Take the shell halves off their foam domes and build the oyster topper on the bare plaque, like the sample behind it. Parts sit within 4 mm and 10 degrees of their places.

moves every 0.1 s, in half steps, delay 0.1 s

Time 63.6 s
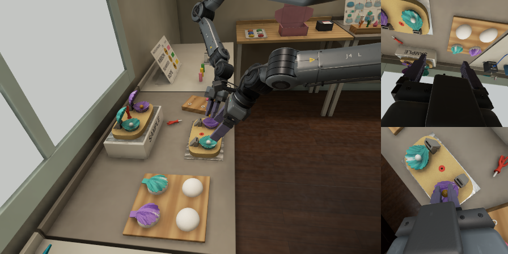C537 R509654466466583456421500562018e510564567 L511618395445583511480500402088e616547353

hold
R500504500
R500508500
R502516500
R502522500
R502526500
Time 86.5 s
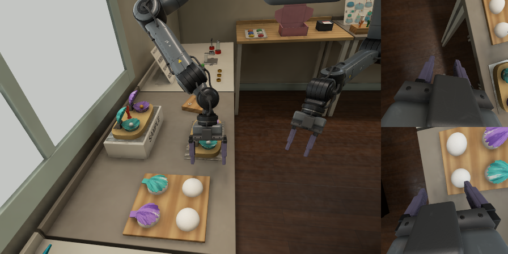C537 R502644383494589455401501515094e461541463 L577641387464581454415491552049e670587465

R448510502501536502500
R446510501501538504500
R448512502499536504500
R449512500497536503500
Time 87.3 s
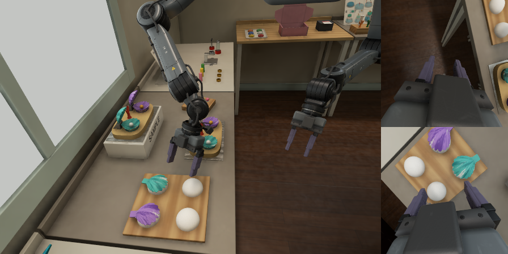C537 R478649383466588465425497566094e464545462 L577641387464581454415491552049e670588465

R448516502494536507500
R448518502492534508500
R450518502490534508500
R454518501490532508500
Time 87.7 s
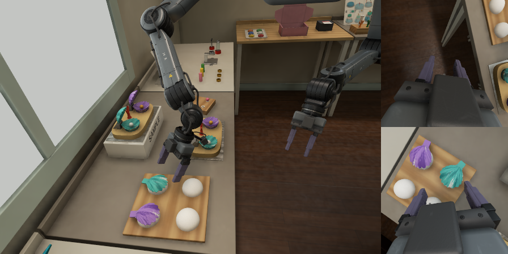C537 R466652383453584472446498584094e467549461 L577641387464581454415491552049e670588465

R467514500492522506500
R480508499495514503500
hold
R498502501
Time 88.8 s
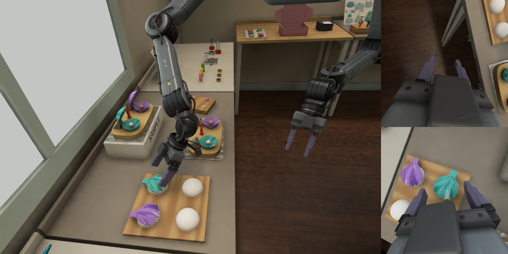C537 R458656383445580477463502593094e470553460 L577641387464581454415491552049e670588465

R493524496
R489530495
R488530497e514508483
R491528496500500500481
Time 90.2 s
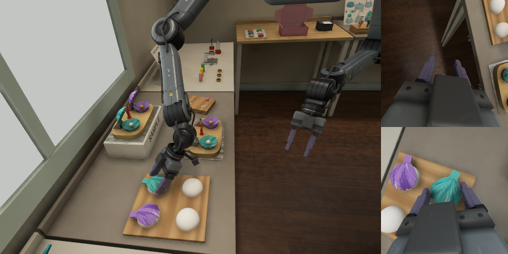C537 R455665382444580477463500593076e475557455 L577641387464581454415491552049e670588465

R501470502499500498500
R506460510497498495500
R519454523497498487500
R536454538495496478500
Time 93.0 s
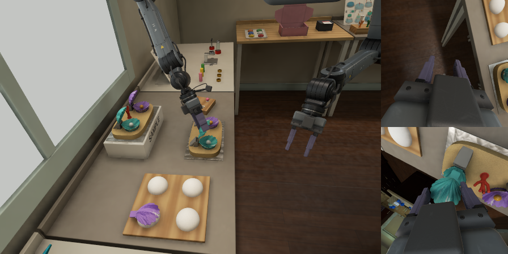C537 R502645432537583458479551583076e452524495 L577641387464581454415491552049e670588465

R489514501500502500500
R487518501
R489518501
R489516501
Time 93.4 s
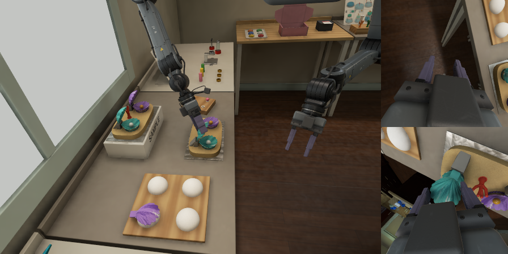C537 R500648432536583458480551584076e452526495 L577641387464581454415491552049e670588465

R491514502
R494510501
R498506501
hold
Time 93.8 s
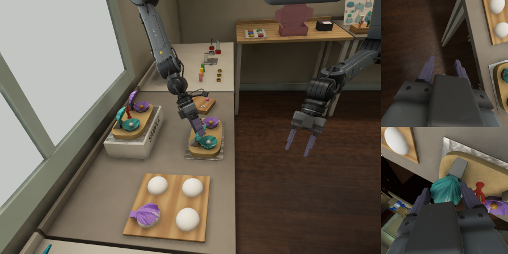C537 R498651432536583458480551584076e453528494 L577641387464581454415491552049e670588465

hold
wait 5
R500500500498500500511
hold
R500500500
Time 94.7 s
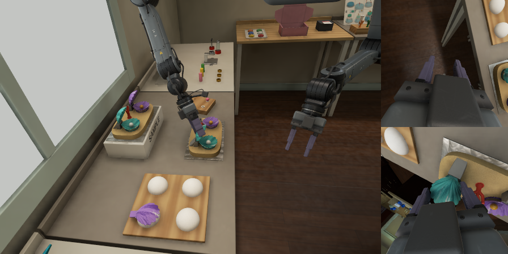C537 R498651432536583457480552583076e453528495 L577641387464581454415491552049e670588465

hold
hold
hold
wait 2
R497494503
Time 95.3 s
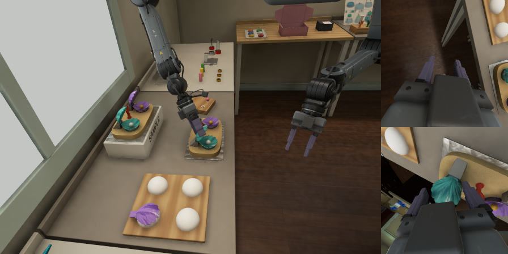C537 R498651432536583457480552583087e453528495 L577641387464581454415491552049e670588465

R494486507
R488476514
R486466517
R480462514501500502500
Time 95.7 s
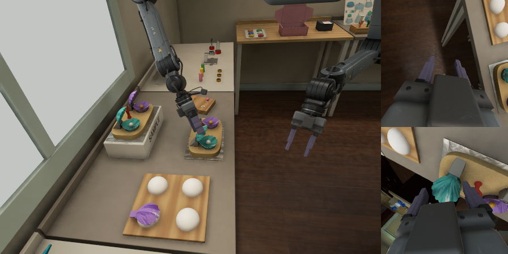C537 R497648434536583457480552583087e452524495 L577641387464581454415491552049e670588465

R478462505501500504500
R473470477497500512500
R465482448497498522507
R462492421497498528500
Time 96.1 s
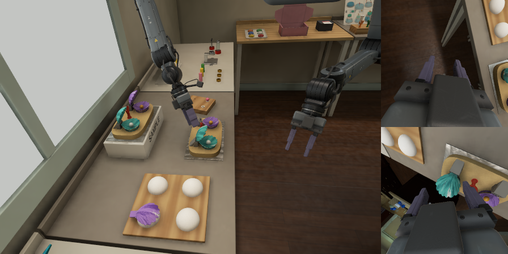C537 R491641434532584457478551583087e450516497 L577641387464581454415491552049e670588465

R457500407496500532500
R454504402497498536500
R454508402497498536500e510550461
R456510403500498535500e512552450
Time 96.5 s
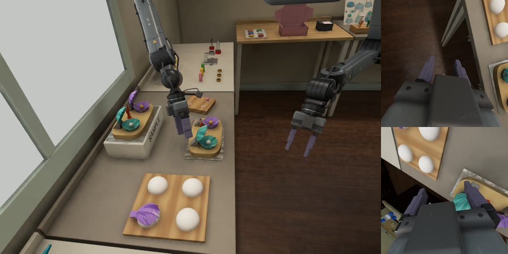C537 R482640414512589455465546581094e451523492 L577641387464581454415491552049e670588465

R456512405502498535500e517558447
R456516405502498535500e524562444
R457518405502498535500e530560437
R457520405502500535500e536558431
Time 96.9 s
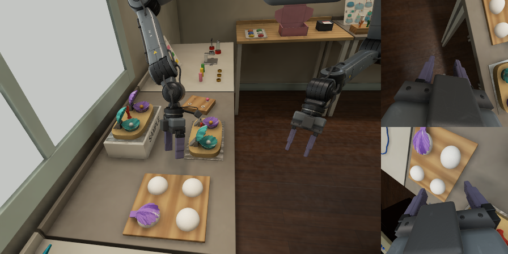C537 R472643393488589455452535581094e455535481 L577641387464581454415491552049e670588465

R457524407504500536500e543556426
R456528409506500534500e551552420
R458530411506500534500e558544413
R461532414504500532500e567538411
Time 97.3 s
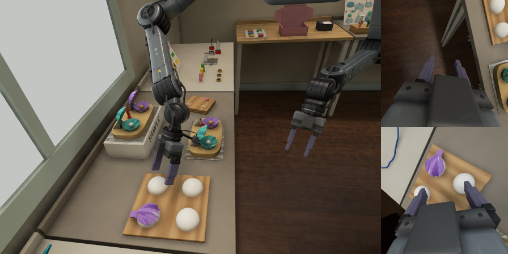C537 R462648372466584457444518581094e465548464 L577641387464581454415491552049e670588465

R465532423505500528500e573534413
R475524444505500522500e564524433
R484514465502500515500e546514456
R489508487
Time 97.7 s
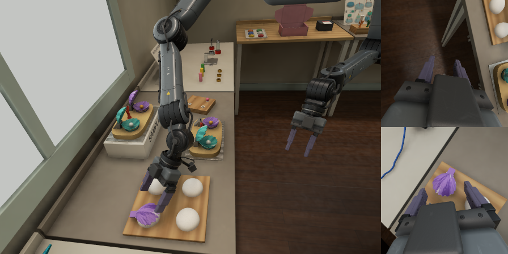C537 R455654355449576461442503581094e480555446 L578641387464581454415491552049e670588465

R497504497
hold
hold
hold
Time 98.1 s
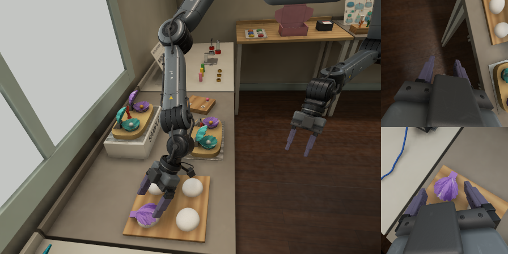C537 R454655353446575461442501581094e483556443 L577641387464581454415491552049e670588465

hold
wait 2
R498506500
R495514497
R493526494
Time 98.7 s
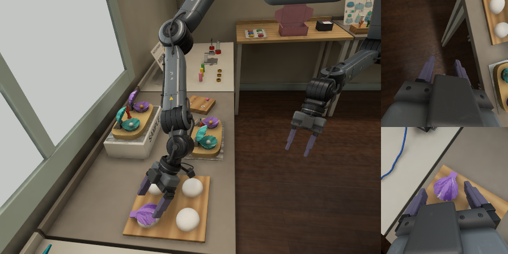C537 R454657353447575461442501581094e483556443 L577641387464581454415491552049e670588465

R489532493
R489532493
R489528493500500500481
R493518494
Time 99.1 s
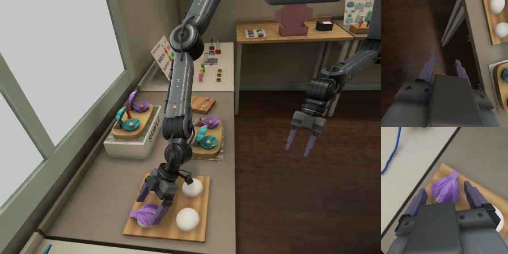C537 R451663351447575461442501581094e492559438 L577641387464581454415491552049e670588465

R497510497
R498504500
hold
R500500500
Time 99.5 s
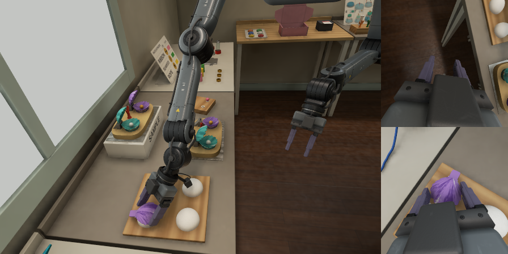C537 R451665351447575461442501581076e499561434 L577641387464581454415491552049e670588465

hold
hold
R500494500
R500486500
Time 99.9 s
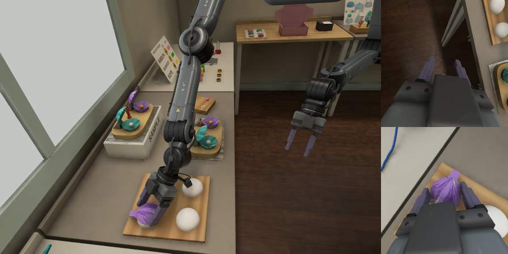C537 R451665351447575461442501581076e500561434 L578641387464581454415491552049e670588465

R498474501
R501464504
R510454519499500496500
R520448538497500489500e408464564
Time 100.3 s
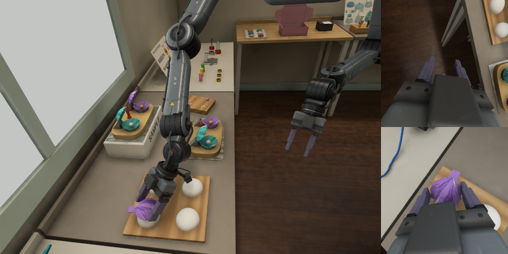C537 R451659352447575461442502581076e489558439 L577641387464581454415491552049e670588465

R526448560496500484500e409460576
R534450572496500483500e419460585
R540454582497500481500e431460586
R541458584495500478500e443458583
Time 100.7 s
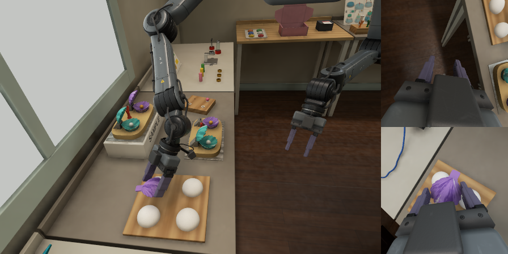C537 R458647365456580458443511581076e470550456 L577642387464581454415491552049e670588465

R543462587496500476500e452456579
R543468587496502476500e458452572
R544472587496502476500
R545476592497500477500
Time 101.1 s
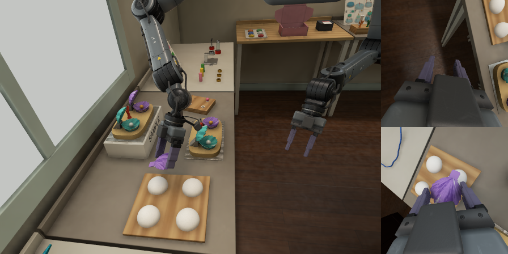C537 R467638385469584456446523581076e458540473 L577641387464581454415491552049e670588465

R545480592497502477500
R545484592498502475500
R545488592498502475500
R545492593497502477500
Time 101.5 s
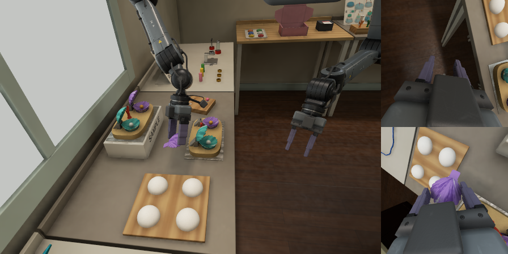C537 R477634405485588454452534581076e452527487 L577641387464581454415491552049e670588465

R545496593499502477500
R545500593500500475500
R545506592500500475500
R545510593500502475500
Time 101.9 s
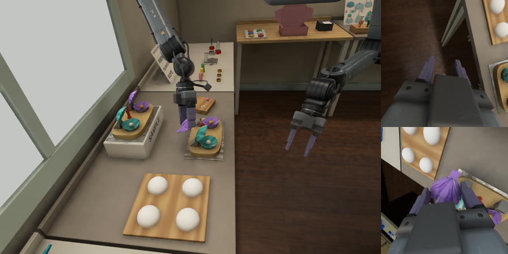C537 R487633426500589454460542581076e450516495 L577641387464581454415491552049e670588465

R545514593499502477500
R545518593501502478500
R546522590502502476500
R544528587501500478500
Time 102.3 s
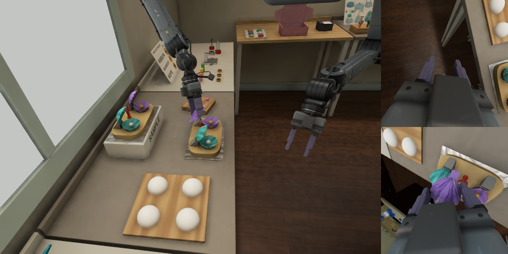C537 R497636447515588454470548582076e450511499 L577641387464581454415491552049e670588465

R541532584501500480500
R537534575503502480500
R526528554503502486500
R515518532502500492500
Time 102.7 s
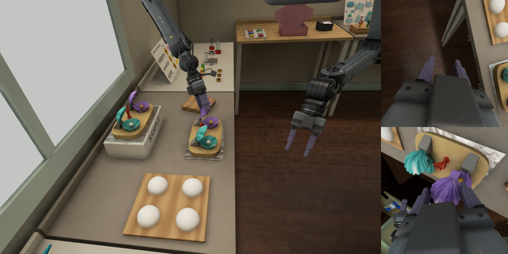C537 R506643465528585456479551584076e451517501 L577641387464581454415491552049e670588465

R507508514
hold
hold
hold
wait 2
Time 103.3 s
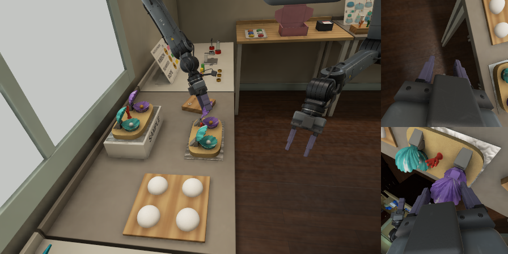C537 R507645467530585456480551584076e452519501 L577641387464581454415491552049e670588465

hold
R498502501499502498500
R498506501499504496500
R496510501499504494500
R492514500498504493500
R489518501
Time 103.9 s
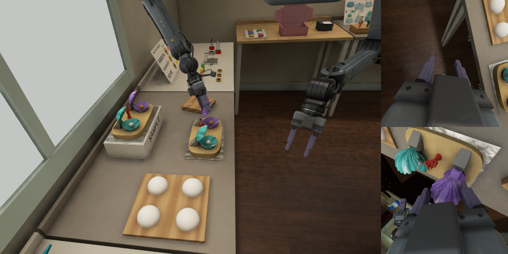C537 R507646468532583455483552584076e452520502 L577641387464581454415491552049e670588465

R489518501
R489518501500502500500
R489516501
R494510501
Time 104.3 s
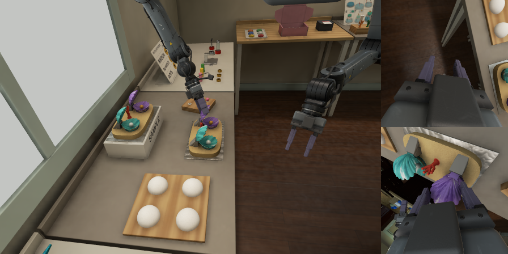C537 R504650468533582454485553584076e453523502 L577641387464581454415491552049e670588465

R496504499
R498502500
hold
hold
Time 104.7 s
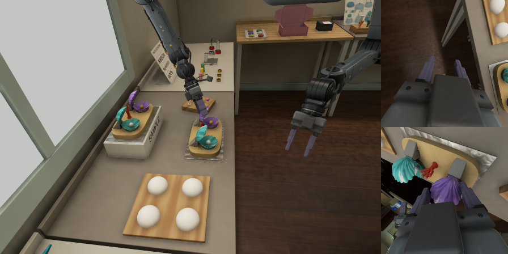C537 R503652468532582453485553584076e453524502 L577641387464581454415491552049e670588465

hold
hold
hold
hold
R500500500500500500512
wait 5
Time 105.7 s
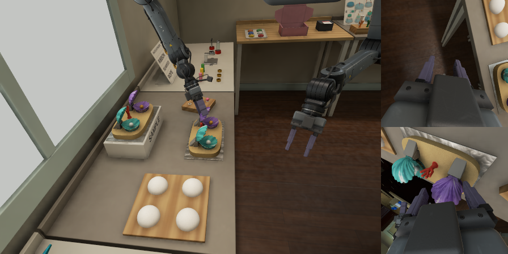C537 R503652468532582454485553584088e453524502 L577641387464581454415491552049e670588465

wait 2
R497496503
R494488507
R491478512
R489470518
R488464522
